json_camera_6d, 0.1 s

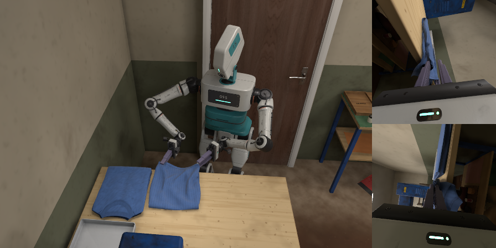R -145 245 1839, -40 59 -70, 2 77 63, 4. L 81 243 1827, -68 48 -56, -2 -78 -63, 26. Base. Camera 1387, -3 -77 -63
{"right": {"position": [-0.145, 0.245, 1.839], "rotation": [-0.916, -0.236, 0.324, 0.024, 0.774, 0.633], "gripper": 0.004}, "left": {"position": [0.081, 0.243, 1.827], "rotation": [0.734, 0.414, -0.538, -0.025, -0.776, -0.631], "gripper": 0.026}, "base": [0.000, 0.000, 0.000]}

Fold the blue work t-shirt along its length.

{"right": {"position": [-0.144, 0.240, 1.842], "rotation": [-0.916, -0.236, 0.325, 0.025, 0.774, 0.633], "gripper": 0.027}, "left": {"position": [0.084, 0.238, 1.829], "rotation": [0.734, 0.414, -0.538, -0.024, -0.776, -0.630], "gripper": 0.026}, "base": [0.000, 0.000, 0.000]}
